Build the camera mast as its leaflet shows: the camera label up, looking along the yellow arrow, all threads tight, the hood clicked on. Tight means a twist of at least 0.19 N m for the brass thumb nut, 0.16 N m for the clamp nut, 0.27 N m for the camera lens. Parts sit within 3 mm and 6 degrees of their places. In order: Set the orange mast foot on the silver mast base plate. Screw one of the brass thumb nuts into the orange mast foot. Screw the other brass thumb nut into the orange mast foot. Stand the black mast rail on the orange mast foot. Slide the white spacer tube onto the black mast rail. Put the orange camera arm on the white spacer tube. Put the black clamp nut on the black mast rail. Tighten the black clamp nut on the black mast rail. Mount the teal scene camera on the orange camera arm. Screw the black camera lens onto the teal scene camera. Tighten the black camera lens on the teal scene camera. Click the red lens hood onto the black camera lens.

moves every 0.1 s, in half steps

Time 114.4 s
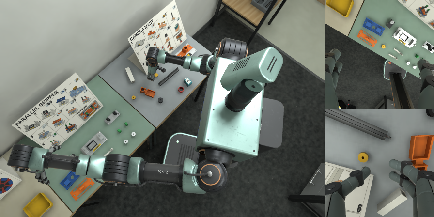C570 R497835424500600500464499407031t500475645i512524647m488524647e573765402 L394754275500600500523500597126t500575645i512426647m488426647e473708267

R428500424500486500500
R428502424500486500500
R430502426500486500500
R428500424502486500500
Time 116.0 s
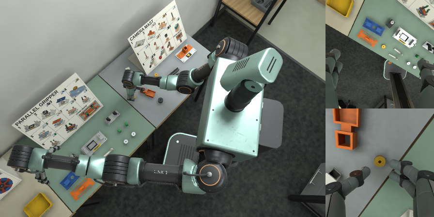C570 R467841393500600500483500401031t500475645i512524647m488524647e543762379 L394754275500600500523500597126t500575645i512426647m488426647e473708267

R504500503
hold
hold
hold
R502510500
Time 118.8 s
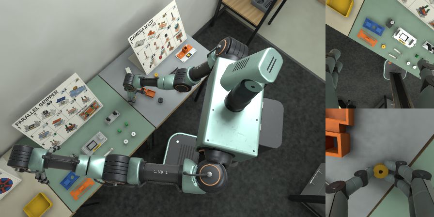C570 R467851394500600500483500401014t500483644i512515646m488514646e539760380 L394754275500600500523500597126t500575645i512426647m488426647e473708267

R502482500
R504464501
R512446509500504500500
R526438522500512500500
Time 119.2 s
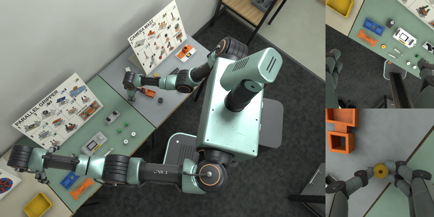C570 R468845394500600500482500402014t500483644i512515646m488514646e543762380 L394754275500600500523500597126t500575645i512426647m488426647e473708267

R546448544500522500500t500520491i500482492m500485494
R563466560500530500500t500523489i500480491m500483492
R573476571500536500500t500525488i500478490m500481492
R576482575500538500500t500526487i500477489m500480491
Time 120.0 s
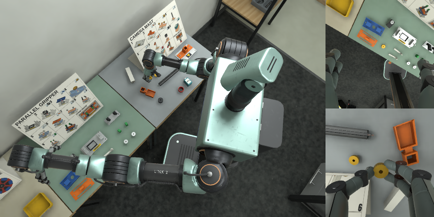C570 R496834423500600500437500423013t500484644i512515646m488513646e573765402 L394754275500600500523500597126t500575645i512426647m488426647e473708267

R578492576500540500500
R578496574500538500500
R576498575500538500500
R576500575500538500500
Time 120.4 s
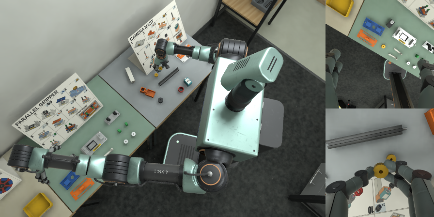C570 R513833441500600500416500445013t500484644i512515646m488513646e588757418 L394754276500600500523500597126t500575645i512426647m488426647e473708267

R575502573500538500500
R575502571500538500500
R576506573500538500500
R576508573500538500500
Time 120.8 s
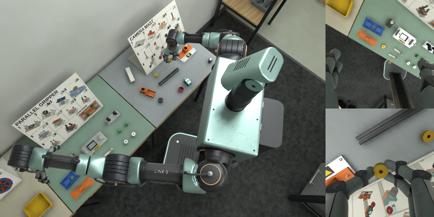C570 R529834458500600500404500472013t500484644i512515646m488513646e598745430 L394754276500600500523500597126t500575645i512426647m488426647e473708267

R575510571500536500500
R570514566500534500500
R556522553502528500500
R536524532502518500500
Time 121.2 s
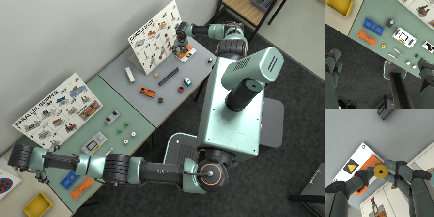C570 R544838473500600500400500497013t500484644i512515646m488513646e601738435 L394754276500600500523500597126t500575645i512426647m488426647e473707267

R518520514500508500500
R506514501
hold
hold
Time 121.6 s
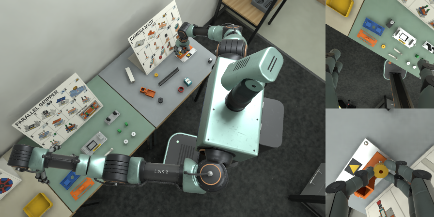C570 R546842475500600500400500501013t500484644i512515646m488513646e599740434 L394754276500600500523500597126t500575645i512426647m488426647e473707267

hold
hold
R500498498
hold
R500502498
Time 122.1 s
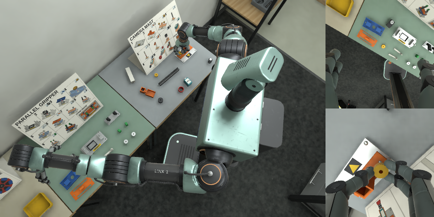C570 R546842475500600500400500501013t500484644i512515646m488513646e599740434 L394754276500600500523500597126t500575645i512426647m488426647e473708267

R502504498
R502506498
R502508498
R502508498i500476488
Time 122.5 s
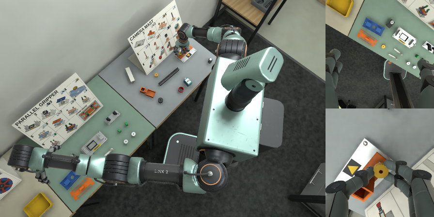C570 R546844475500600500400500501013t500484644i512515646m488513646e598742433 L394754276500600500523500597126t500575645i512426647m488426647e473708267

R502508498
R500506498
R500506498
R502508498
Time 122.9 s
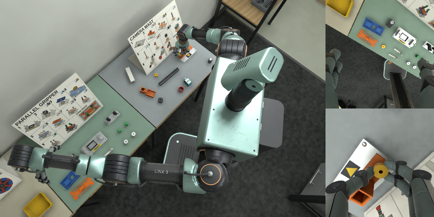C570 R546846475500600500400500501013t500484644i512515646m488513646e596744432 L394754276500600500523500597126t500575645i512426647m488426647e473708267

R502508498
R500506498
R500504498
R502506498
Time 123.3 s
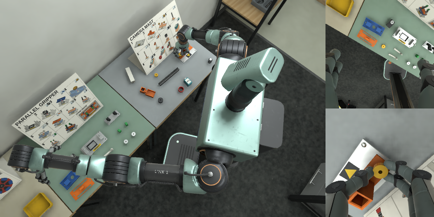C570 R546848475500600500400500501013t500483644i512515646m488512645e595745431 L394754275500600500523500597126t500575645i512426647m488426647e473707267

R502498498
hold
hold
hold
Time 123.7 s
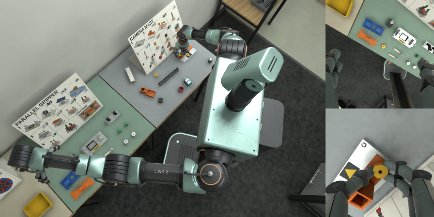C570 R546847475500600500400500501013t500484644i512515646m488512645e596745431 L394754276500600500523500597126t500575645i512426647m488426647e473707267

hold
hold
R502500498500546500500
R502500498500590500500
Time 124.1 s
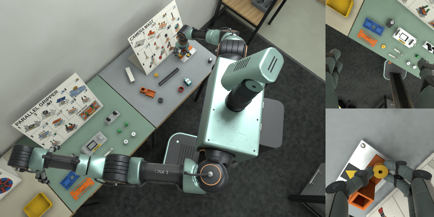C570 R546847475500600500401500514013t500483644i512515646m488512645e596745431 L394754276500600500523500597126t500575645i512426647m488426647e473707267

R502500498500606500500
R502500498500604500500i500477489m500482492
R500500498500606500500
R500500498500600500500t500520491i500482493m500486495
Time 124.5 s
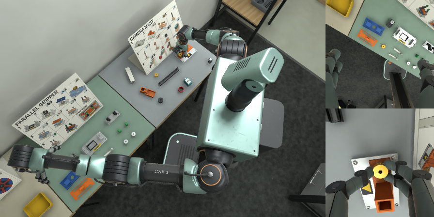C570 R546848474500600500441500580013t500483644i512515646m488512645e596745431 L394754275500600500523500597126t500575645i512426647m488426647e473707267

R500500498500564500500t500507497i500494498m500495498
R502500498500524500500t500499500i500501500m500501500
R502500498500506500500t500498500i500502500m500502500
R502500498500496500500t500498500i500502500m500502500
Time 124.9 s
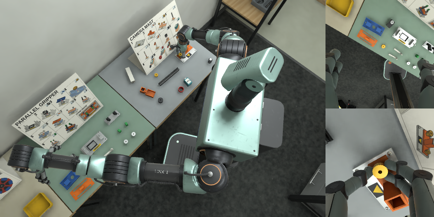C570 R546848474500600500466500594017t500481645i512516646m488514646e596745431 L394754276500600500523500597126t500575645i512426647m488426647e473707267

R500498498500456500500
R500494498500416500500
R500494498500396500500
R502496498502396500500
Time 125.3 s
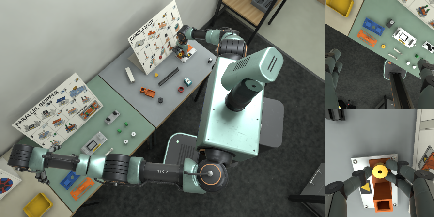C570 R546847474500600500423500564020t500480645i512518646m488516646e596744431 L394754276500600500523500597126t500575645i512426647m488426647e473708267

R500498498500396500500t500501500
R502496498500400500500t500503501i500498501m500502501
R502496498500438500500i500500501
R500498498500482500500t500503499i500497499m500497499
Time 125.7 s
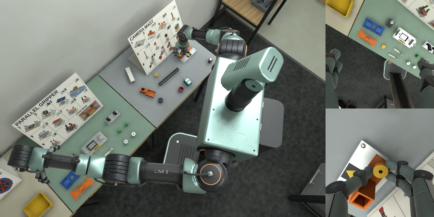C570 R546847475500600500400500503019t500481646i512518647m488517647e596744431 L394754276500600500523500597126t500575645i512426647m488426647e473708267

R501498496500540500500t500512494i500489495m500489496
R501498496500584500500t500513494i500488495m500488496
R501498496500602500500t500510496i500492497m500492497
R501496496502606500500t500511496i500491497m500490497
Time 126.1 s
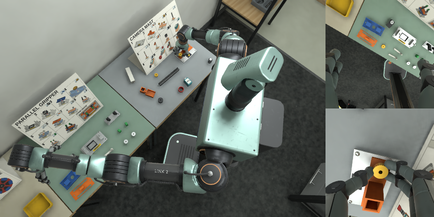C570 R546848474500600500414500552015t500483644i512516646m488515646e596745431 L394754276500600500523500597126t500575645i512426647m488426647e473708267

R500496498502606500500t500514494i500489496m500489496
R500496498500598500500t500511496i500491497m500491497
R500496498500560500500t500504499i500497499m500497499
R500496498500516500500t500499500i500501500m500501500
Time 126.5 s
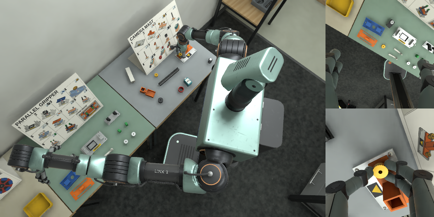C570 R546847474500600500464500593016t500482645i512516646m488515646e596745431 L394754276500600500523500597126t500575645i512426647m488426647e473708267

R500496498500460500500t500498500i500502500m500502500
R502498498500416500500
R502498498500398500500
R502498498500396500500
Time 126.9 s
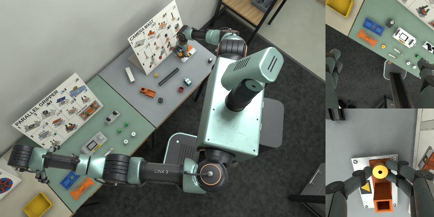C570 R546847474500600500423500564020t500480645i512518646m488517646e596745431 L394754276500600500523500597126t500575645i512426647m488426647e473707267

R502496498500396500500
R502496498500402500500t500503501i500498501m500499501
R502498498500438500500t500509497i500494498m500494498
R502498498500482500500t500519492i500486495m500485495
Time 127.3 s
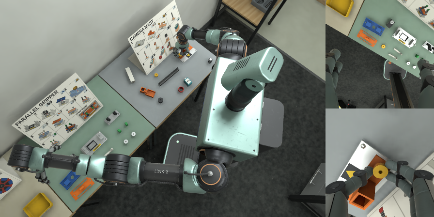C570 R546847474500600500400500503018t500482645i512517646m488516646e596744431 L394754276500600500523500597126t500575645i512426647m488426647e473708267

R500498498500540500500t500524487i500481491m500480491
R500498498500584500500t500520490i500483493m500483493
R501496496500602502500t500520491m500483493
R501496496502606502500i500484494
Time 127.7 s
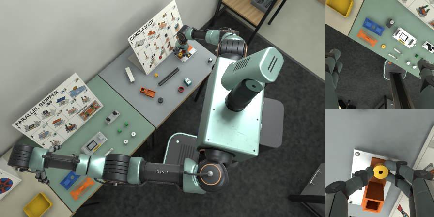C570 R546847474500600500414500552014t500484644i512515645m488514646e596745431 L394754276500600500523500597126t500575645i512426647m488426647e473708267

R500496498500606500500
R500496498500598500500t500515494i500488496m500488496
R500496498500562500500t500505498i500496499m500496499
R500496498500516500500t500499500i500501500m500501500
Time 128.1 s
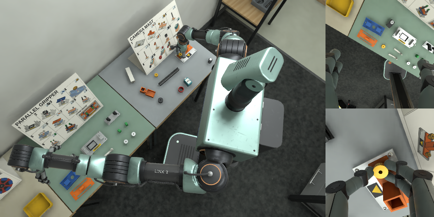C570 R546847474500600500464500593015t500483645i512516646m488515646e596745431 L394754276500600500523500597126t500575645i512426647m488426647e473707267

R500498498500460500500t500499500i500502500m500502500
R502498498500416500500
R502496498500398500500
R502496500500396500500t500501499
